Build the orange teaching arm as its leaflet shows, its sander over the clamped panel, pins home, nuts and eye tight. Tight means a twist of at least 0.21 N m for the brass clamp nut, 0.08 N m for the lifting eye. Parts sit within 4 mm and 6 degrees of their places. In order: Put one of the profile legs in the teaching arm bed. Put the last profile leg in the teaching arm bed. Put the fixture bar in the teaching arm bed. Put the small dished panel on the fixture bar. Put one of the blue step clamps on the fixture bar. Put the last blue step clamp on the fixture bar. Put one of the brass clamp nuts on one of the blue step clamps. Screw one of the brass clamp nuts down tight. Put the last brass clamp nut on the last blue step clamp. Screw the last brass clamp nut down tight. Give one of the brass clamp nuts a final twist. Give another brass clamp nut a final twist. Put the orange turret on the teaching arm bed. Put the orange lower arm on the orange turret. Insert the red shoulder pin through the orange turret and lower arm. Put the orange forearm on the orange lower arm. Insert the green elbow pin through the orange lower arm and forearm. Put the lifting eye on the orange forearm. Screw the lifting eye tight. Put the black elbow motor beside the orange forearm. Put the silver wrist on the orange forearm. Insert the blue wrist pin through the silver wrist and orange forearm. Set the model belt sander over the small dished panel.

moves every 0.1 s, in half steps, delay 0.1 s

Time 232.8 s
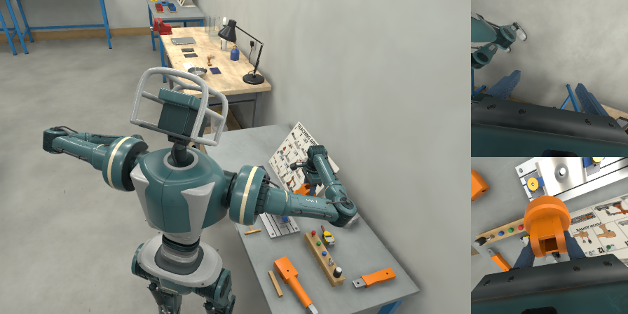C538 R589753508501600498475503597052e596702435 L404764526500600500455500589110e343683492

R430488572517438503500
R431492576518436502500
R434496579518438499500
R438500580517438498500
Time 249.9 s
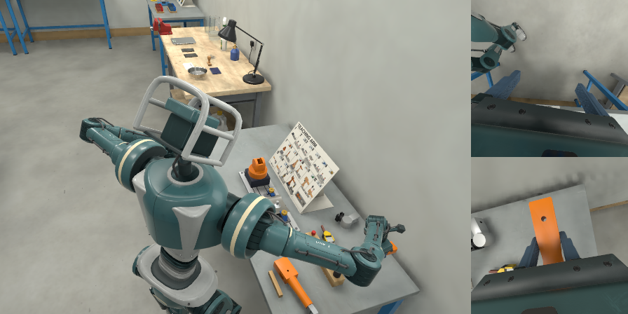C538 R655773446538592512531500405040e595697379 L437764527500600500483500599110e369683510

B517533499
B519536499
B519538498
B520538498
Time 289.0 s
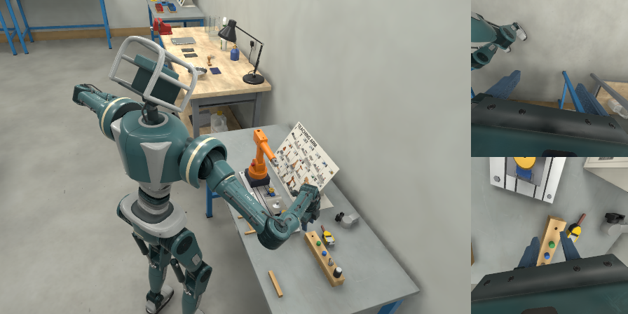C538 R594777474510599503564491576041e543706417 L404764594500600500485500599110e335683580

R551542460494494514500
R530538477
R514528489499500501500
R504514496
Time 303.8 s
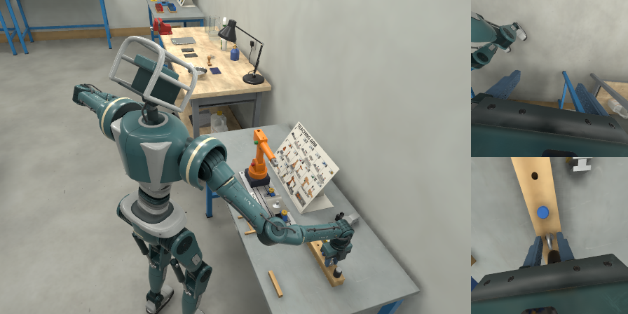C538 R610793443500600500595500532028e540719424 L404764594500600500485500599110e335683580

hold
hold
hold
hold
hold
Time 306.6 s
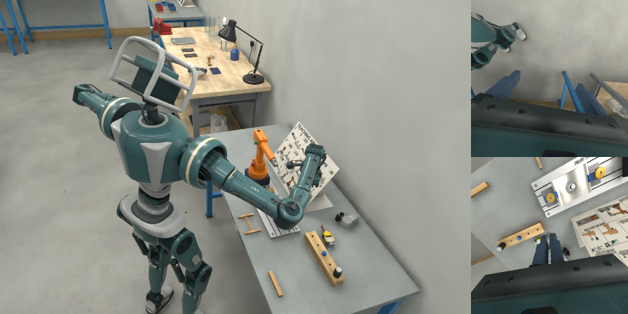C538 R581740499500600499477501597006e554701433 L404764594500600500485500599110e335683580

R454456588501434501500e526490572
R454458588501434501500e525484576
R454460588500436500500e522480578
R454464591501436499500e519474581
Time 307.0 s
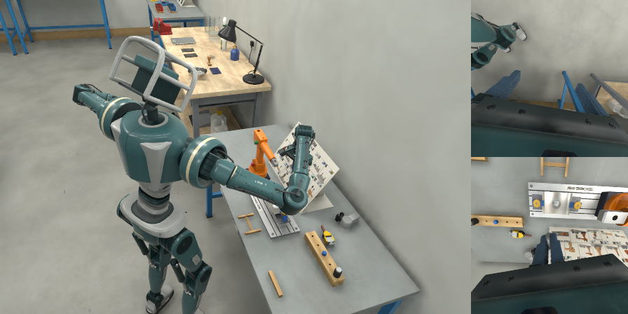C538 R573732514499600500439500579006e558699445 L404764594500600500485500599110e335683580

R454468591503436500500e515466580
R451470593503436500500e510460581
R451472593500436500500e505458584
R451474593500436500500e500448585
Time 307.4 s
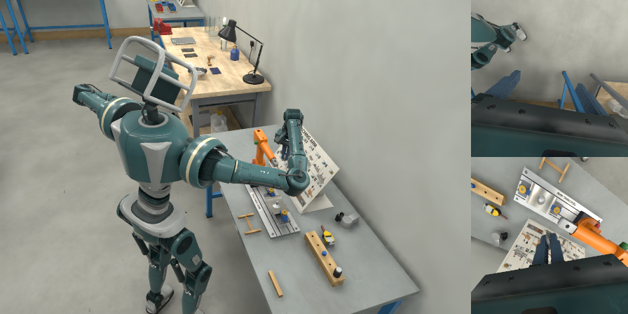C538 R563725533499600500410499543006e561693462 L404764594500600500485500599110e335683580

R452474592500436500500e493452583
R451474596503436500500e483466593
R449478598503440500500e476468591
R452488592501456499500e471472588
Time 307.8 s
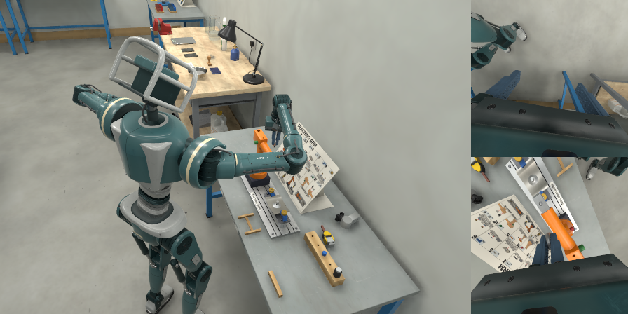C538 R553719553499600500400499498006e560684481 L404764594500600500485500599110e335683580

R458496578501472499500e470484576
R470506556501486499500e476496553
R484514532
R494512514
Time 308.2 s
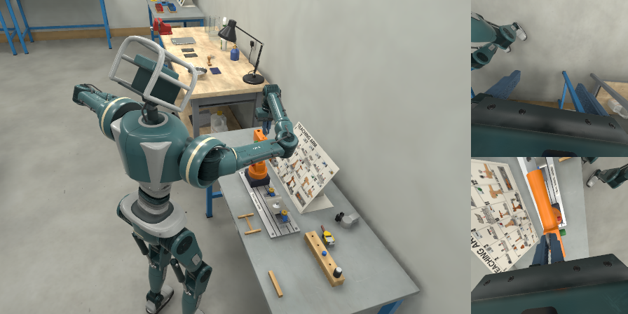C538 R544718569500600500403500474006e554680496 L404764594500600500485500599110e335683580

hold
hold
hold
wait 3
R500502500499500501500
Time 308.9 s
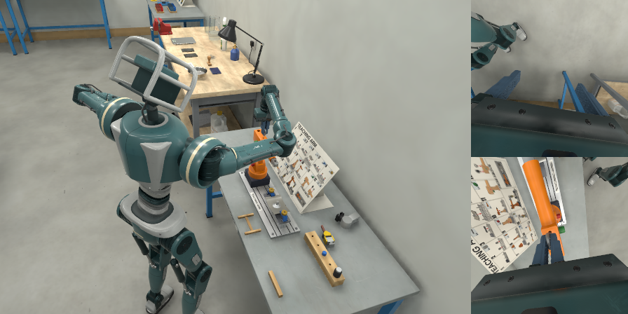C538 R543720571500600501403500474006e553680498 L404764594500600500485500599110e335683580

R498506504497500503500
R497508506497500503500
R497510503
R500510500
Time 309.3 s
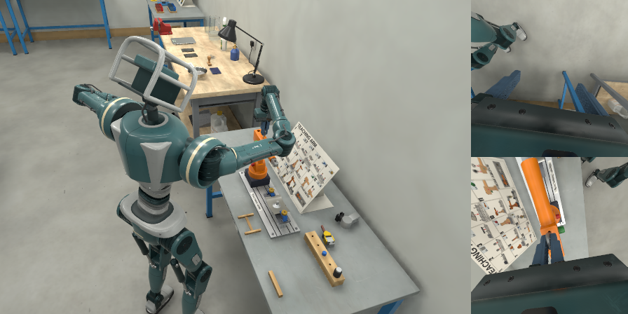C538 R543721572498600499403498474006e552681499 L404764594500600500485500599110e335683580

R500512500
R500512500
R500512500
R500512500
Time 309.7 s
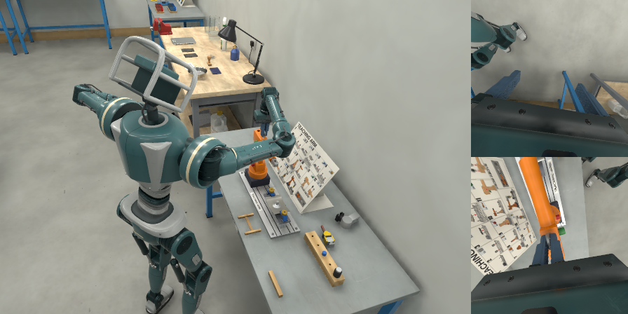C538 R543724572498600499403498474006e552682499 L404764594500600500485500599110e335683580

R500512500
R500508500
R500500500
hold
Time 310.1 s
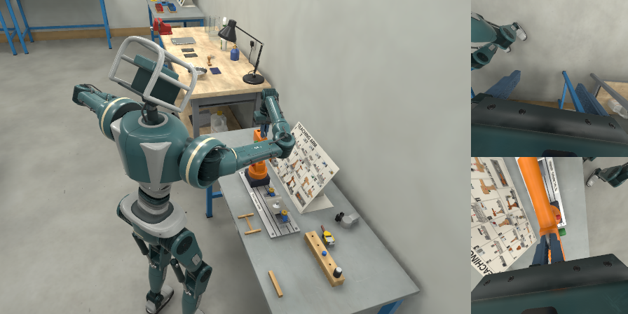C538 R543725572499600499403498474006e552683499 L404764594500600500485500599110e335683580

hold
hold
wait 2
R500502500499546501500
R500502500497592500500
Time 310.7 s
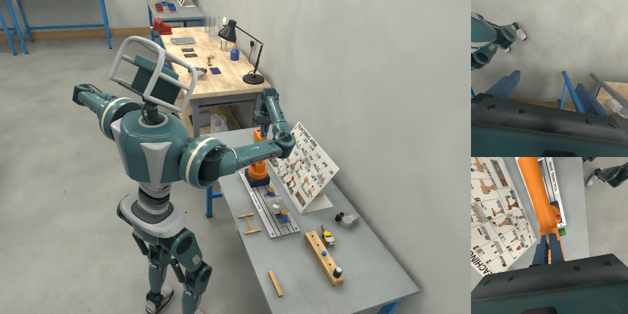C538 R543725572498600499403498474006e552683499 L404764594500600500485500599110e335683580

R500502500497614500500
R500502500499614501500e500502500
R499502499499614501500
R497502500499616501500
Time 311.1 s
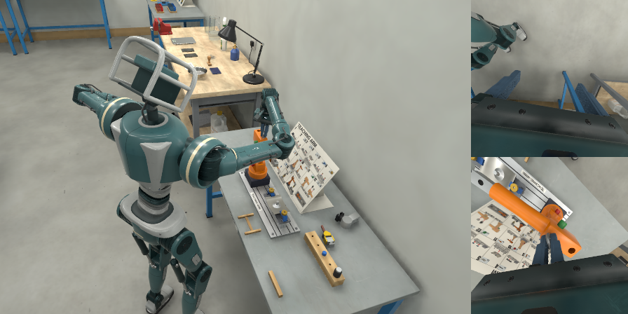C538 R543725572499600499411499546006e552684499 L404764594500600500485500599110e335683580

R497502500497616503500
R497502500497616503500e499504501
R497502500497616503500
R499502501499616501500
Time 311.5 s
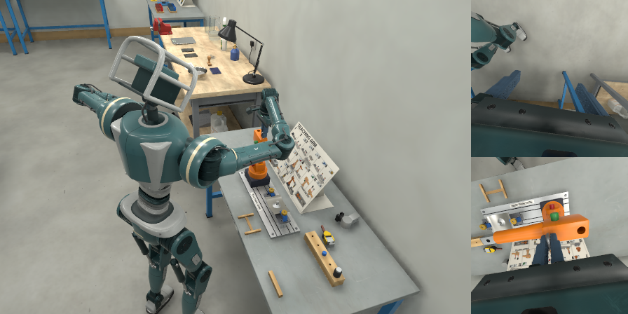C538 R543725572499600499485501599007e552685499 L404764594500600500485500599110e335683580

R499502501499614501500
R499502501499616501500e499506501
R499502501499616501500
R499502501499610501500
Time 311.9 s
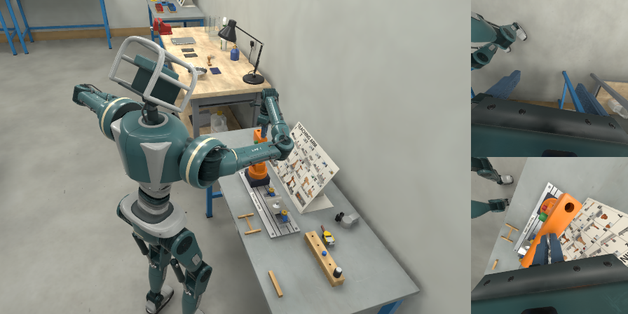C538 R543725571499600498554502584006e552686500 L404764594500600500485500599110e335683580

R499502501501570501500
R499502501501528501500
hold
hold
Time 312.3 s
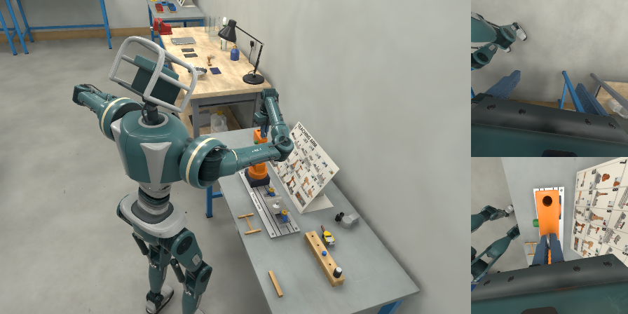C538 R543725571499600498589502546006e551687499 L404764594500600500485500599110e335683580

R500502503501500501534
hold
hold
R500500500
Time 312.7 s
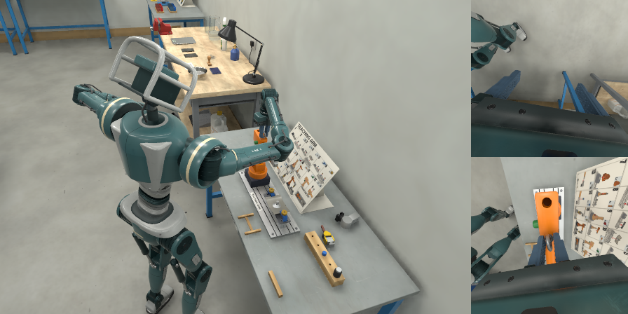C538 R543725572498600499589502546022e551687500 L404764594500600500485500599110e335683580

hold
hold
R500500500500492500500
R500500500500454500500e501492499
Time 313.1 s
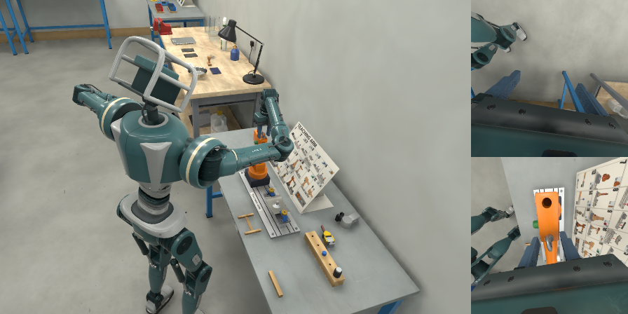C538 R543725572498600499589502546040e551688499 L404764594500600500485500599110e335683580

R500500500500414500500
R500498500501392499500
R500500500503388500500
R500500500501386501500e501492499
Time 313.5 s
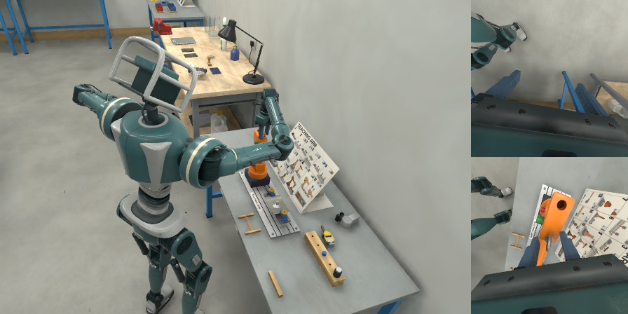C538 R543725572498600499555502583040e552686499 L404764594500600500485500599110e335683580

R500500500500386500500
R500500500503388500500
R500500500503388500500
R500500500501386501500e501490499
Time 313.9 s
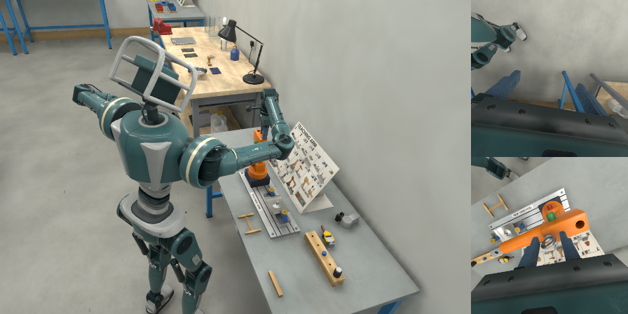C538 R543725572498600499477501597040e552685499 L404764594500600500485500599110e335683580

R500500500500386500500
R500500500501388499500
R500500500503388500500
R500500500501388501500
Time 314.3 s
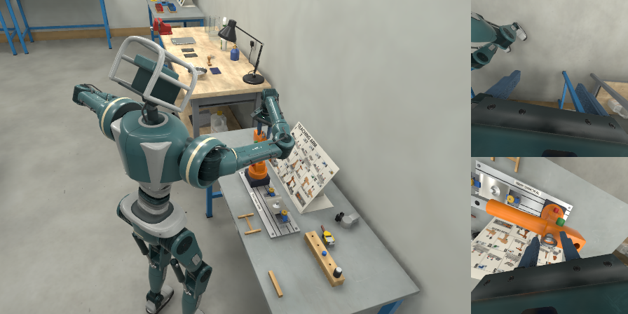C538 R543725572498600499409499541040e552684499 L404764594500600500485500599110e335683580

R500500500500386500500
R500500500501386499500e501490499
R500500500503386500500
R500500500503388500500
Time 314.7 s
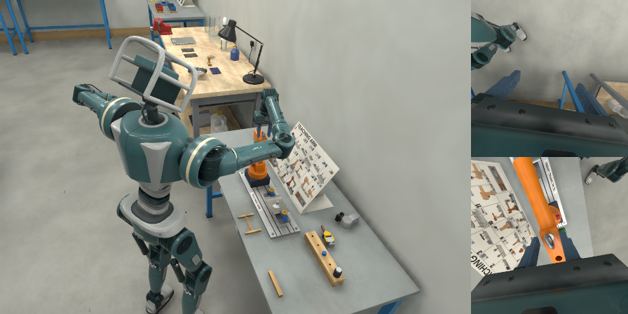C538 R543725572498600499408498462040e552683499 L404764594500600500485500599110e335683580

R500500500500392500500
R500500500500418500500
R500500500500444500500
R500500500503460500500
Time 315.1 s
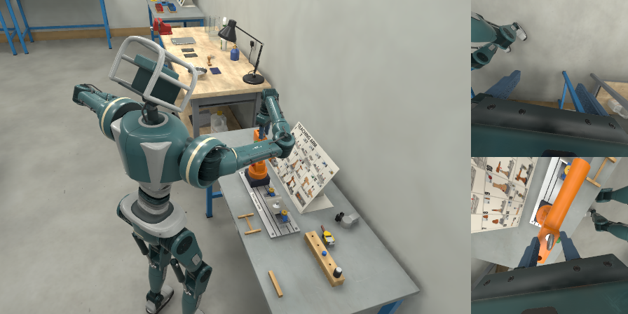C538 R543725572498600498448497415040e552683499 L404764594500600500485500599110e335683580

R500500500503464500500
R500500500500464500500
R500500500500464500500e500494503
R500500500500462500500
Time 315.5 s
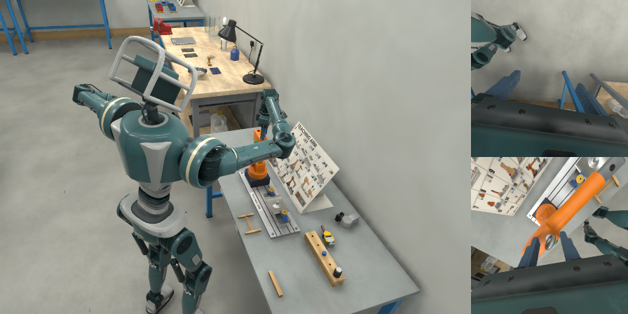C538 R543725572498600499474498404040e552683499 L404764594500600500485500599110e335683580

R500500500500464500500
R500500500500464500500
R500500500500464500500
R500500500500462500500
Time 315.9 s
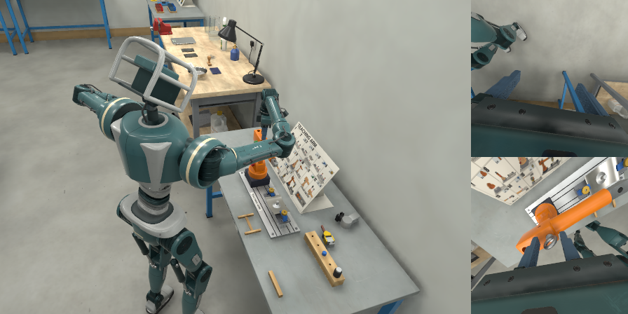C538 R543725572498600498500498400040e552682499 L404764594500600500485500599110e335683580

R500500500501462501500
R500500500501464501500
R500500500501464499500
R500500500501464499500
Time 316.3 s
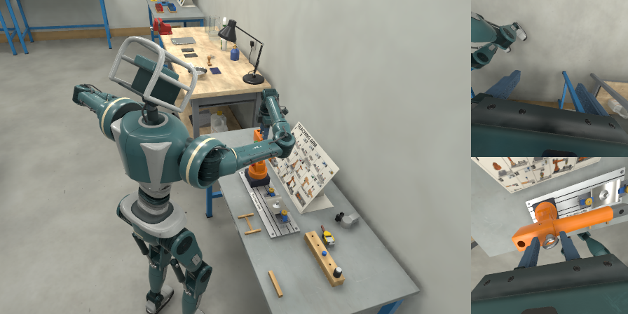C538 R543725572498600499527499404040e552682499 L404764594500600500485500599110e335683580

R500500500500462500500e502492496
R500500500500464500500
R500500500500464500500
R500500500501464501500
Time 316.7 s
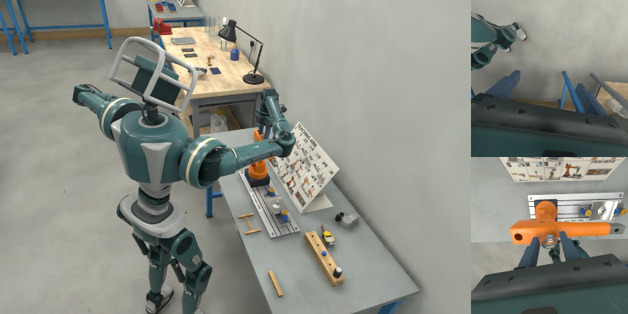C538 R543725572498600498555500416040e552681499 L404764594500600500485500599110e335684580

R500500500501462501500
R501500501500462500500
R500500500500464500500
R500500500501464499500
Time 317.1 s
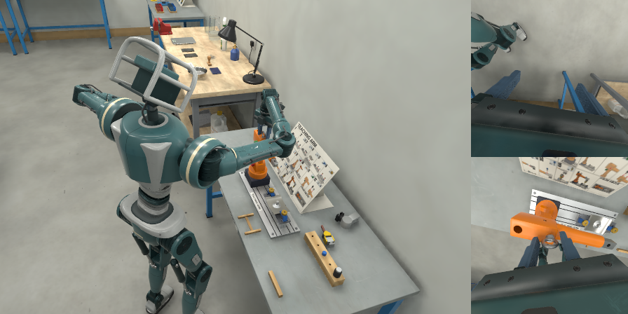C538 R543725572498600498573501432040e552682499 L404764594500600500485500599110e335684580

R500500500501458499500
R500500500500434500500
R500500500501414501500
R500500500501436501500e501492499
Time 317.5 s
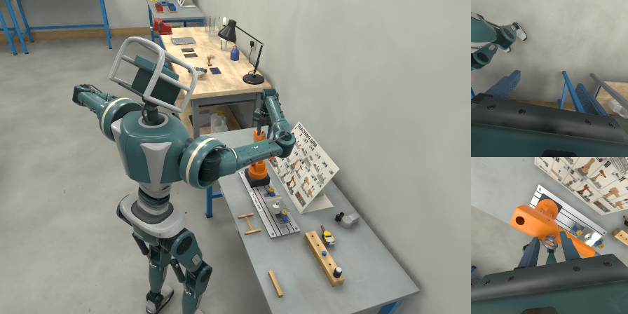C538 R543725572498600498592501461040e552682499 L404764594500600500485500599110e335684580

R500500500500474500500
hold
R500500500500500500460
hold
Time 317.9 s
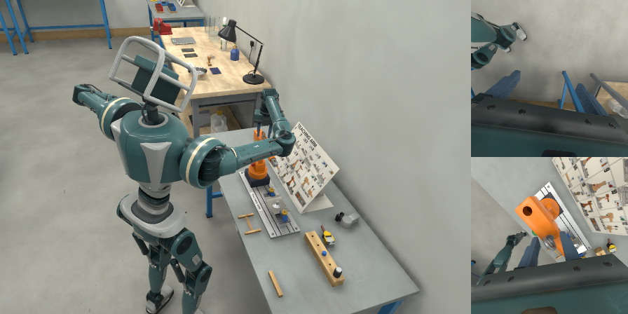C538 R543725572498600498599502489040e552681499 L404764594500600500485500599110e335683580

hold
hold
hold
hold
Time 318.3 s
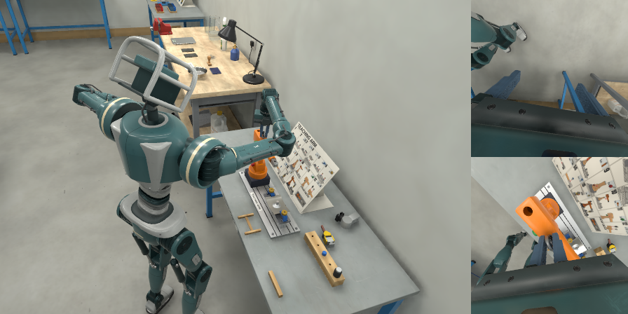C538 R543725572498600499599502489009e553681498 L404764594500600500485500599110e335683580

R500500500500508500500
R500500500500544500500
R500500500499586501500
R499500499499608501500
